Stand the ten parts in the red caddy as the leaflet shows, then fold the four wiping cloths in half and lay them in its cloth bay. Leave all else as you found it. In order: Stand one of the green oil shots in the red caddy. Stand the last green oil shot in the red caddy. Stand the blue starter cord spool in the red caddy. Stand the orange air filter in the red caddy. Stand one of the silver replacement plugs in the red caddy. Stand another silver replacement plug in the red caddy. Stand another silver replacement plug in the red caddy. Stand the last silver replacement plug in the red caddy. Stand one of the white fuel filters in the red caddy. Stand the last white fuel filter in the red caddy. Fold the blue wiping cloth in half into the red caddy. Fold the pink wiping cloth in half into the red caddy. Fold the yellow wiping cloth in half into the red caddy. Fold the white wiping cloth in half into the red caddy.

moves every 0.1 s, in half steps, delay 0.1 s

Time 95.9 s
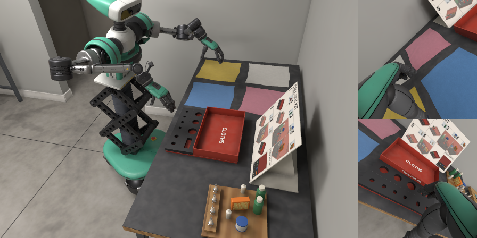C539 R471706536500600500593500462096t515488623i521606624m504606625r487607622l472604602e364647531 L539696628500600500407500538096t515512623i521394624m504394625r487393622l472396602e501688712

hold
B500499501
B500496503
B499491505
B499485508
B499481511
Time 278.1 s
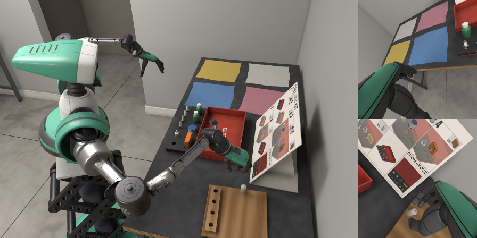C539 R549715433500600500600500500030t515524624i524569626m506569625r490541566l478539559e458675379 L455696600500600500405500470096t515512623i521394624m504394625r487393622l472396602e347651604

R530542467500504500500
R515538486
R505524496
R500512500
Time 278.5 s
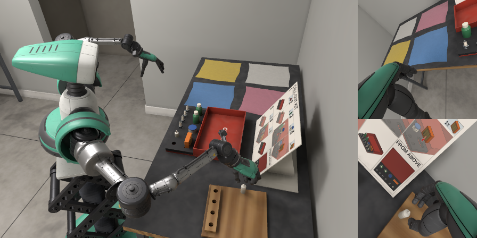C539 R553723428500600501600500498030t515524624i524569626m506569625r490541566l478539559e459676379 L455696600500600500405500470096t515512623i521394624m504394625r487393622l472396602e347651604

hold
hold
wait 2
R500502500
R500506500
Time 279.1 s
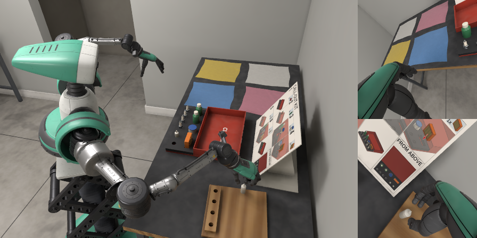C539 R553723428500600501600500498030t515524624i524569626m506569625r490541566l478539559e459677379 L455696600500600500405500470096t515512623i521394624m504394625r487393622l472396602e347651604

R500512503498500499500
R502518504
R500524503
R500528500e502500501
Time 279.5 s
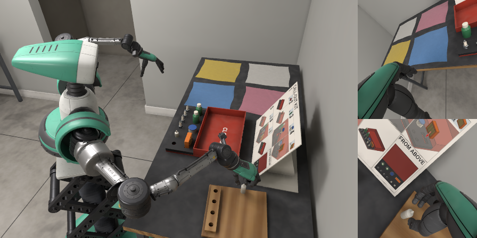C539 R554727429500600500600500498030t515524624i524569626m506569625r490541566l478539559e459678380 L455696600500600500405500470096t515512623i521394624m504394625r487393622l472396602e347651604

R500526500
R501520498
R500514500
R500510500
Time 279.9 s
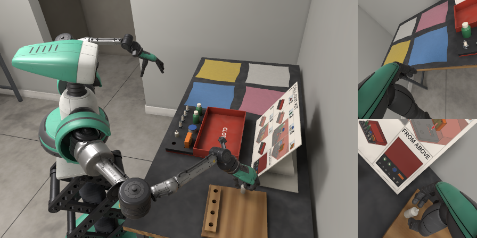C539 R554732429500600500600500498030t515524624i524569626m506569625r490541566l478539559e459678380 L455696600500600500405500470096t515512623i521394624m504394625r487393622l472396602e347652604

hold
hold
Rt500503500i500497500m500498500
Rt500505500i500494500m500496500
Rt500505500m500496500
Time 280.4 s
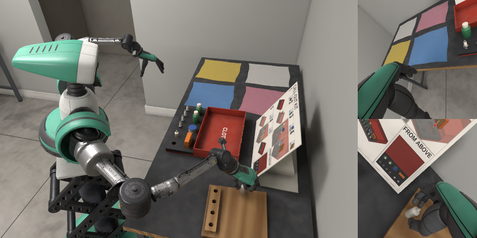C539 R554732429500600500600500498027t515526624i524567626m506568625r490541566l478539559e459678380 L455696600500600500405500470096t515512623i521394624m504394625r487393622l472396602e347652604

Rt500505500i500494500m500496500
Rt500504500i500494500m500496500
Rt500504500i500494500m500496500
Rt500499500i500499500m500496500
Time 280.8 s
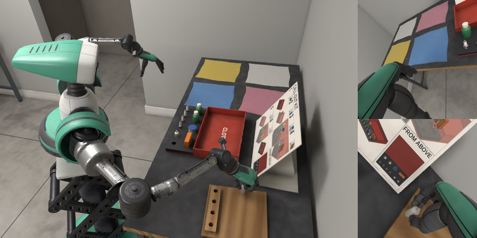C539 R554732429500600500600500498016t515531625i524560626m506563625r490541566l478539559e459678380 L455696600500600500405500470096t515512623i521394624m504394625r487393622l472396602e347652604

Rm500496500
Rm500496500
Rm500496500
Rt500501500m500495500
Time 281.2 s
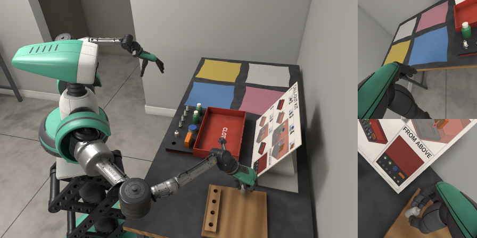C539 R554732429500600500600500498015t515529625i524560626m506559625r490541566l478539559e459678380 L455696600500600500405500470096t515512623i521394624m504394625r487393622l472396602e347652604

Rt500505499i499497499m500500499
Rt501510498i499495499m500499499r500500498l501500498
Rt500508498r500500497
Rt501508498m500497499l501500497
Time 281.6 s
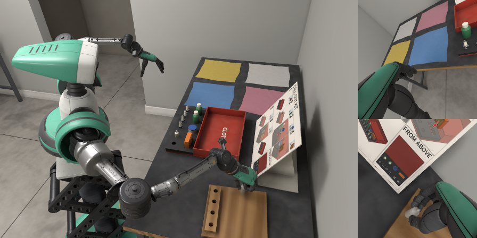C539 R554732429500600500600500498013t515531624i524559626m506558625r490541565l479539558e459678380 L455696600500600500405500470096t515512623i521394624m504394625r487393622l472396602e347652604

Rt501508498i499495498m500496498r499500497
Rr499500497l500500498
Rl500500498
Rr500500497l500500498
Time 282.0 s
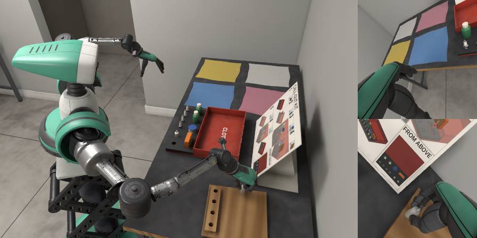C539 R554732429500600500600500498012t515531624i524559626m506558625r490541562l479540556e459678380 L455696600500600500405500470096t515512623i521394624m504394625r487393622l472396602e347652604

Rt501509498l500501498
hold
R500498500r500501497l500501498
R500492500
R500482500
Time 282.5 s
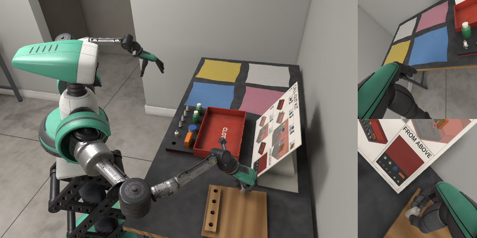C539 R554732429500600500600500498012t515531624i524559625m506558625r490541558l478541552e459678380 L455696600500600500405500470096t515512623i521394624m504394625r487393622l472396602e347652604

R498464499r500501499l500501499
R497448500
R495428504
R489422509r500501499
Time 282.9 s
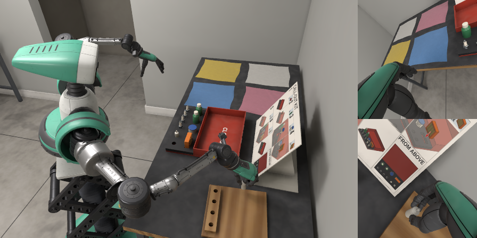C539 R553721429501600500600499498012t515531624i524559625m506558625r490542557l478542551e459676379 L455696600500600500405500470096t515512623i521394624m504394625r487393622l472396602e347652604

R463440525500494500500
R433470543499488502500
R418488550499486502500
R416494554502486501500t501511497i499494498m500496498
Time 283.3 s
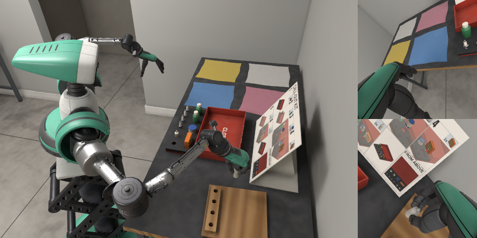C539 R542713437501600499600499504012t515531624i524559625m506558625r490543556l478542551e456674376 L455696600500600500405500470096t515512623i521394624m504394625r487393622l472396602e347652604

R416498554502486501500t501512496i499493498m500495498
R417498556500486503500t501513496
R420498559500486503500t501512496
R420498561500486500500e498492499
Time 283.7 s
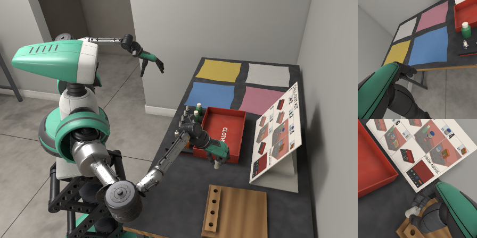C539 R524712449500600500599500514012t515532624i524559626m506558625r490543556l478542551e452673374 L455696600500600500405500470096t515512623i521394624m504394625r487393622l472396602e347652604

R423500565500486500500
R427498569500486503500
R432500572500486503500
R436498575500486500500
